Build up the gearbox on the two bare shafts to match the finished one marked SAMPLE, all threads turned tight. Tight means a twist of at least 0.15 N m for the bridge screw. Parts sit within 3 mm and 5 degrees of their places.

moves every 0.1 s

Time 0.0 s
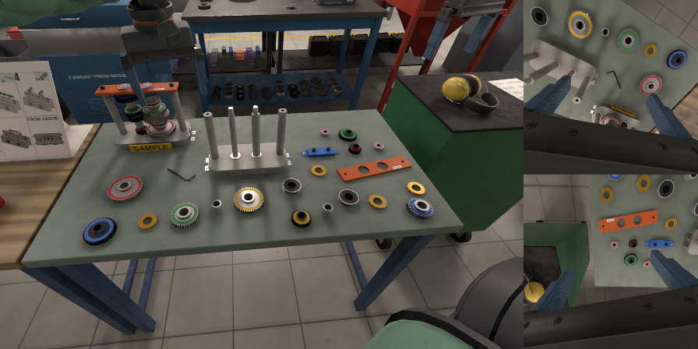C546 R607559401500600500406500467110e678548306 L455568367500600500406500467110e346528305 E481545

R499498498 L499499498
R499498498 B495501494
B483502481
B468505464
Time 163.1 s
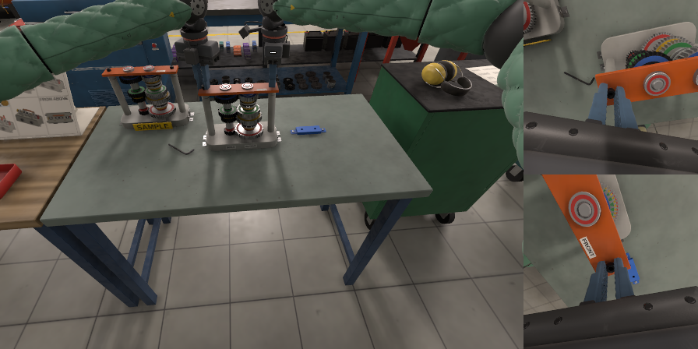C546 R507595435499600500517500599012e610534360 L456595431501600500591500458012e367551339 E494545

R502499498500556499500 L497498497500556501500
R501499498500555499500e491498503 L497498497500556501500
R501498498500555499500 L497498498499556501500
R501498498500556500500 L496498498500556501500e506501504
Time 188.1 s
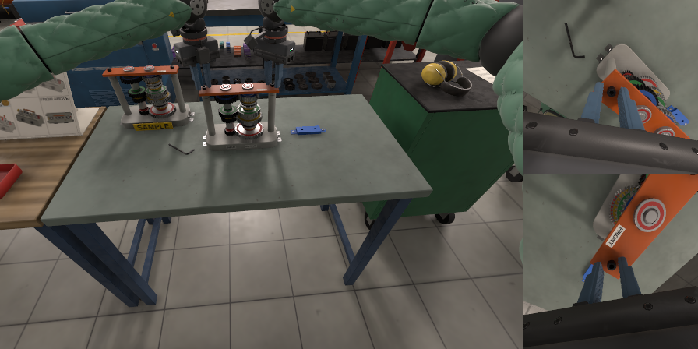C546 R508595436500600500414500552023e611538360 L455595431500600500575500566023e367551339 E494545

R500498499500445500500 L500499499500445500500
R500498498500445500500 L500498499500445500500
R500499498500444500500 L500498498500444500500
R500498499500443500500e492507504 L500498498500444500500
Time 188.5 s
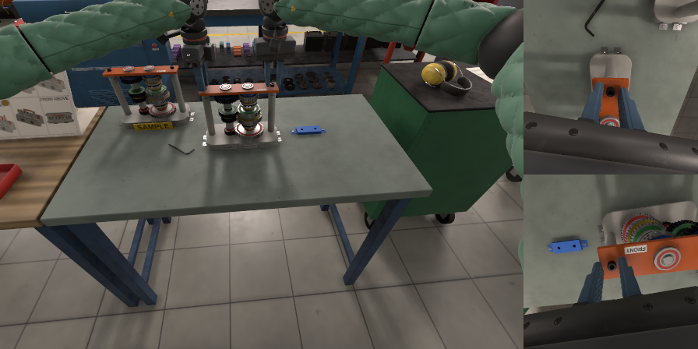C546 R508595436500600500404500471023e611539360 L455595431500600500501500600023e367550339 E494545

R500499499500457500500 L500498499500458500500
R500498499500480500500 L500498499500480500500
L500499499500494500500
hold
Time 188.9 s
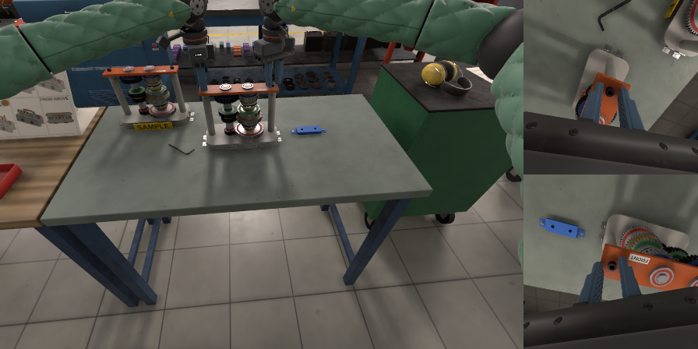C546 R508595436500600500416500445023e611539360 L455595431500600500473500596023e367550339 E494545

hold
R500499498500500500477 L500498498500500500477
hold
R500498499 L500498499
hold
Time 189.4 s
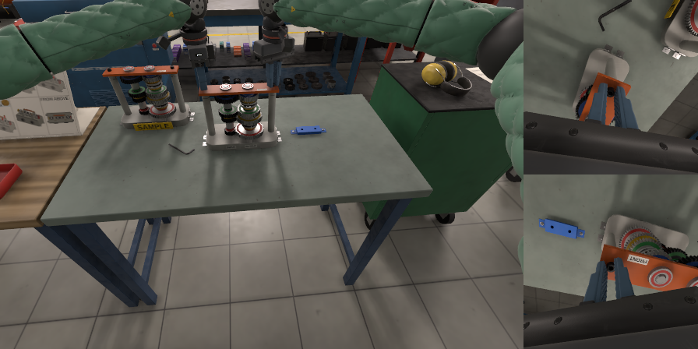C546 R508595435500600499416500445012e611539360 L455595431500600500473500596012e367550339 E494545

hold
hold
R500498500501513500500 L500498499500513500500
R500498500501535500500 L500498499500535500500
R501498500501550500500 L500498499500550500500
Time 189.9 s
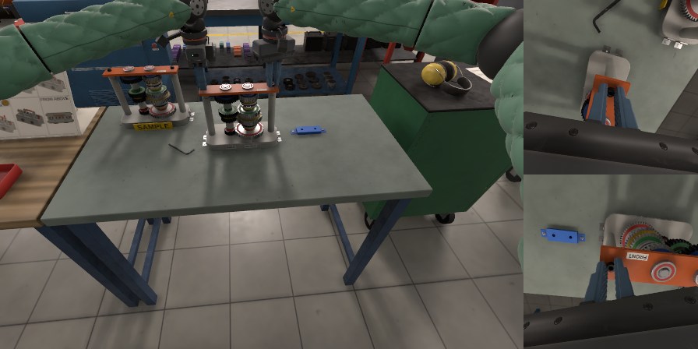C546 R508595435500600500406500466012e611539360 L455595431500600500497500600012e367550339 E494545

R501498500500555500500e492498503 L501498499500555500500
R501498500500557500500 L501498499500556500500
R502498500501557499500 L500498498500556500500
R502498500501557499500 L500498498500556500500
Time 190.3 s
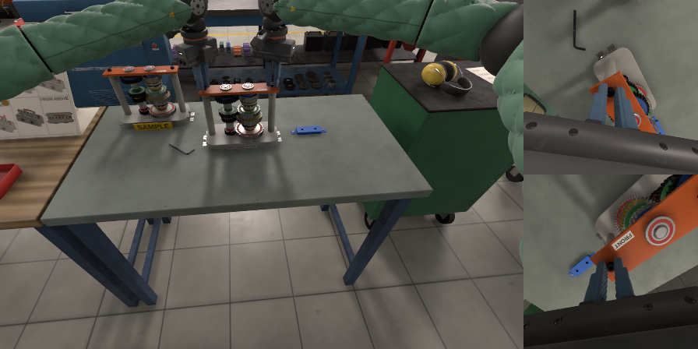C546 R508595435500600500411500545012e611537360 L455595431500600500571500571012e368551340 E494545

R502498500500558499500 L500498497500557500500e505501503
R503498500500557499500 L500498497500556500500
R503498499500557499500 L499498497500556500500
R503498499500557499500 L499498497499556500500
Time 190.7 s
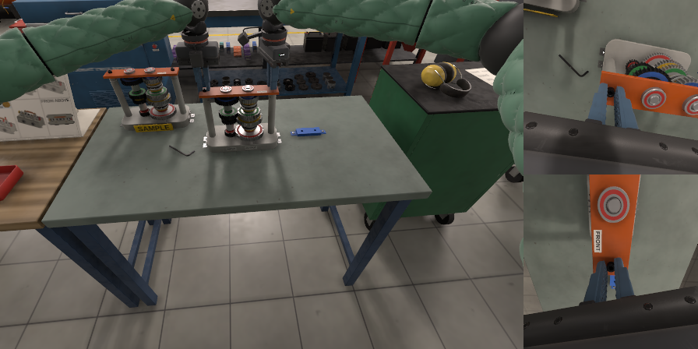C546 R507597435499600499475500597012e611537360 L456597431500600500600500493012e368551339 E494545

R504497499500556499500 L498498497499555500500
R504497498500556499500e492498502 L498498497500555501500
R504497498500556499500e491496502 L498498497500554501500e506503505
R503497498499556499500e490497503 L497498497500555501500
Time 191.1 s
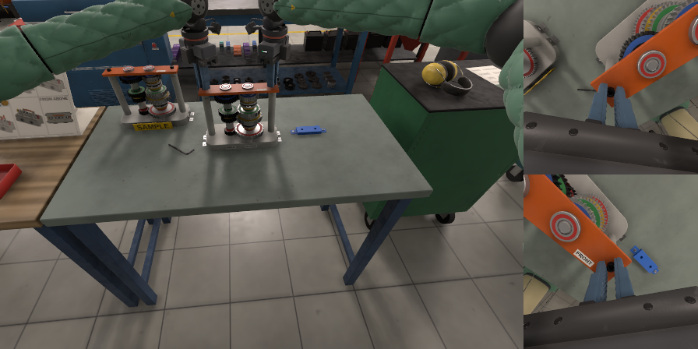C546 R507595435499600500554500584012e611533359 L456595431500600500563500423012e368550339 E494545

R503497497499557499500 L497498498500556501500
R503497497499556499500 L497498498500555501500
R503497497499557499500 L497498498500556501500
R502497496499557499500 L497498499500556501500
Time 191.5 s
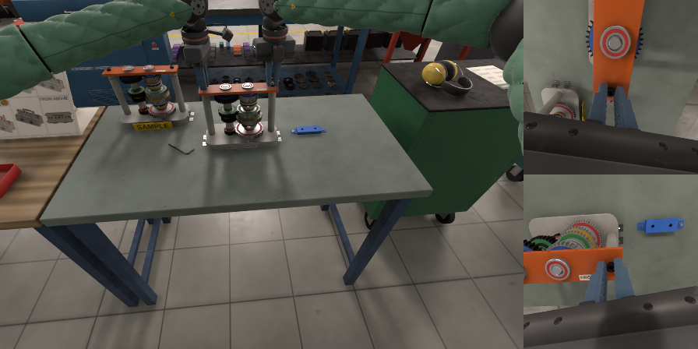C546 R508595436499600501597501526012e610530359 L456595430500600500495500400012e367550339 E494545

R502497496498556499500e490496503 L497498499500555501500
R501497496498556500500e488494504 L498498499500555501500
R501497496499556500500e489497504 L498498499500555500500
R501497498499544499500 L499497499500544500500
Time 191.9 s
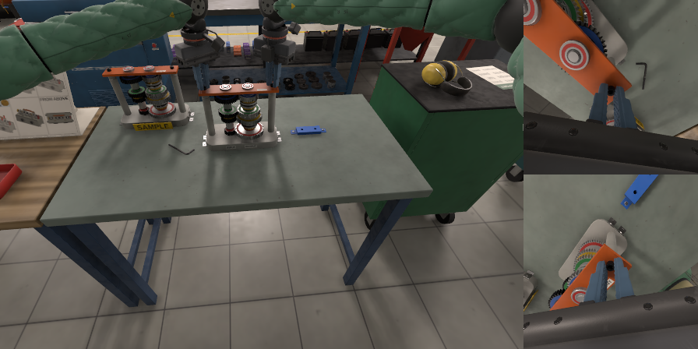C546 R508595435499600500579501438012e610527358 L456595431500600500417500444011e367550339 E494545

R501497498499522499500 L499497499500522500500
hold
R502498498500502500500
hold
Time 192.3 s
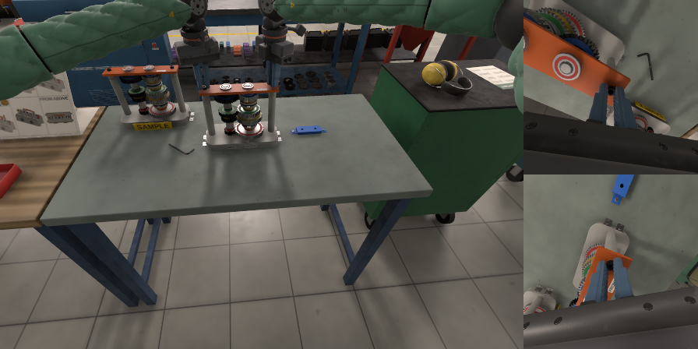C546 R508595435499600500565500424011e610526358 L456595431500600500408501461011e367550339 E494545

hold
R502498498500524499500 L499497498500523501500
R502498498500547499500 L499497498500547501500
R502498498500555499500 L499498498500555500500
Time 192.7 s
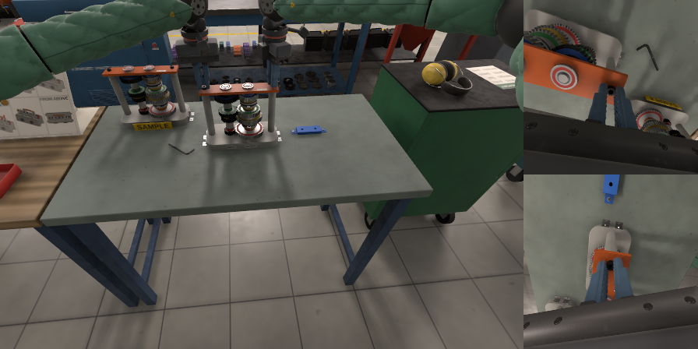C546 R508595435499600500538501407011e609525358 L456595431500600500400500493012e367550339 E494545

R502498498499554500500e490496503 L498498499500553500500
R501498498499534500500 L498498499500533501500
R500498498499514499500 L499498499500513501500
hold
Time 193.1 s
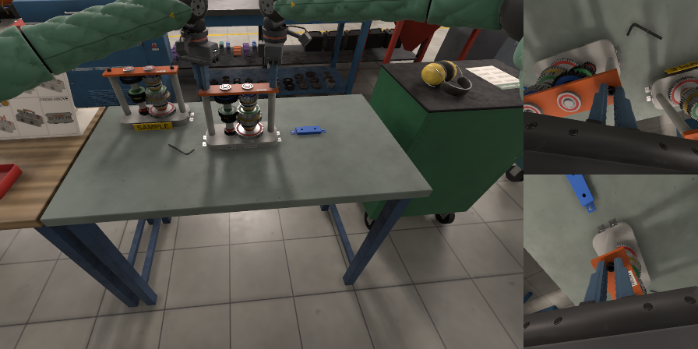C546 R508595436500600500488500401012e608522358 L455595431500600500410500543011e367551339 E494545

R500498498500501500500
hold
hold
R500498498500500500518 L499498499500499500519
hold
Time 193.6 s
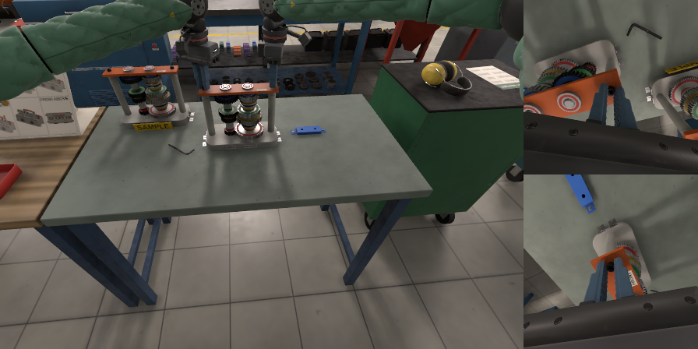C546 R508595436500600500488500401012e609522358 L456595431500600500410500543011e367551339 E494545

hold
hold
R499497499 L500497499
R500490499 L500490499
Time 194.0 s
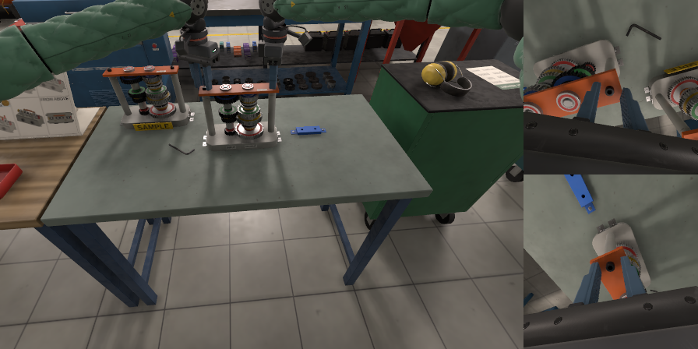C546 R508595436500600500487500401030e609522358 L455595431500600500409500542030e368551340 E494545

R501482498 L499482498
R506476495 L495476494
R512472491 L490473489
R522473485 L482474481
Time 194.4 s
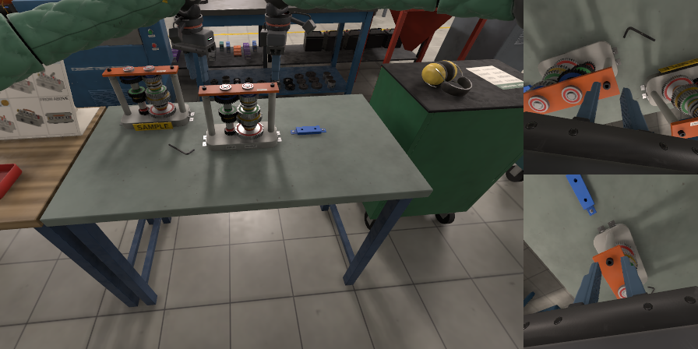C546 R511586434500600500488500401030e612518355 L453586429500600500409500542030e365547338 E494545

R530476480 L475476474
R534478478 L471478471e476492482
R533480478 L471479472500500500500e477494482
R528483481 L475483476e482497485
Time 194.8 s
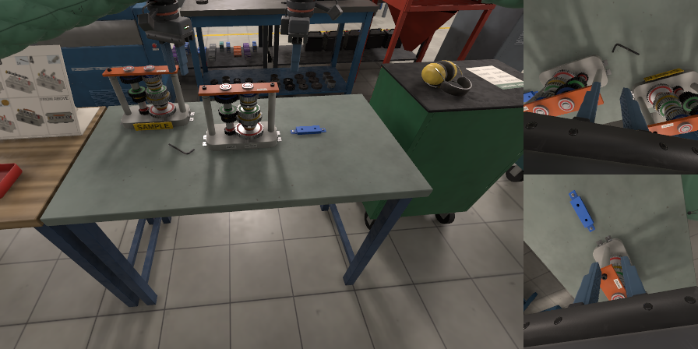C546 R524577426499600501487500401030e626515348 L441577418500600501409500542030e353543329 E494545

R522486485 L481487481
R516491490 L486490487
R511492493 L490492491
R505496496
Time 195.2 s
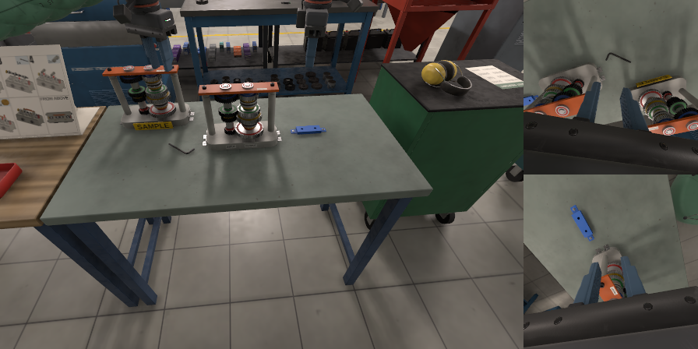C546 R531572421499600500487500401030e633514343 L435572413500600500409500542030e347541324 E494545

hold
L500498498
R500499498
hold
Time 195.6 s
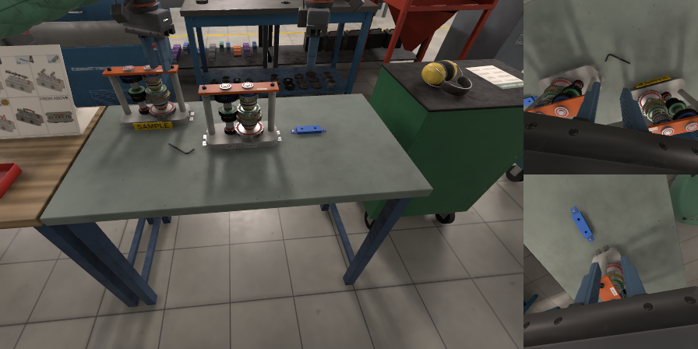C546 R532572421500600500488500401030e633513342 L434572412500600500409500542030e347541323 E494545

hold
hold
hold
hold
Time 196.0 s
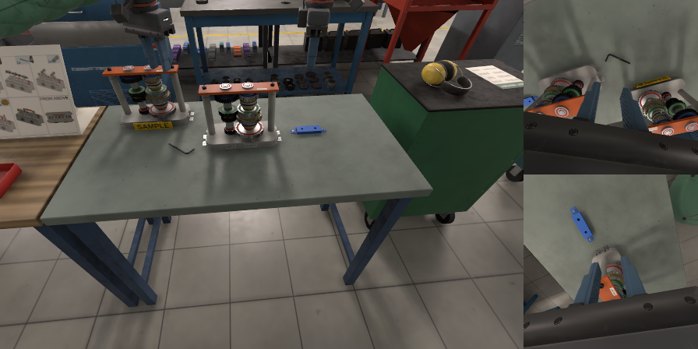C546 R532572421500600500487500401030e633513343 L434572412500600500409500542030e347541323 E494545

hold
hold
hold
hold
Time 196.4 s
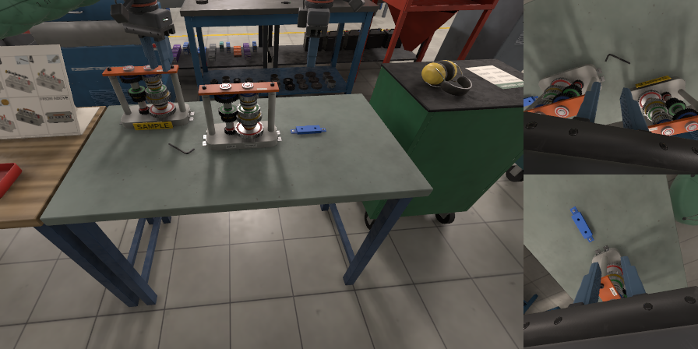C546 R532572421500600500488500401030e633513343 L434572412500600500409500542030e347540323 E494545

done
